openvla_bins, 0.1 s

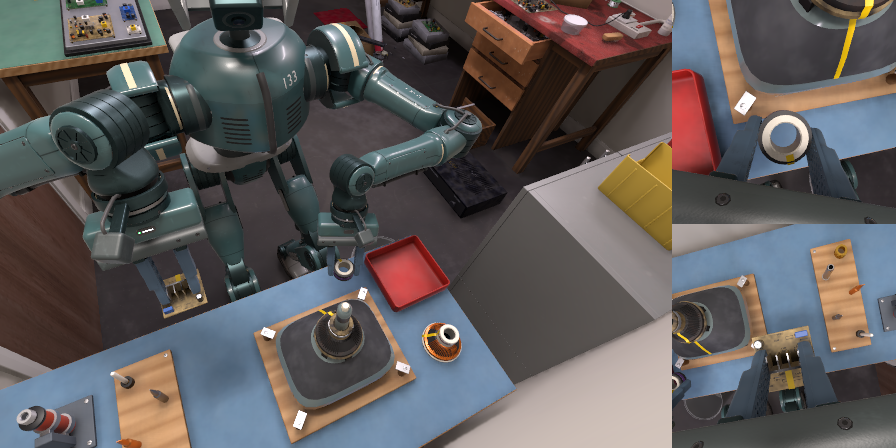R -201 81 455, 8 81 59, -90 31 -30, 27. L 16 91 730, -6 84 54, -100 -1 -9, 42. Base. Camera 763, 8 -58 -81

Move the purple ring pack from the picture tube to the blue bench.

128 128 128 128 128 128 1 127 132 146 128 128 128 74 128 128 128
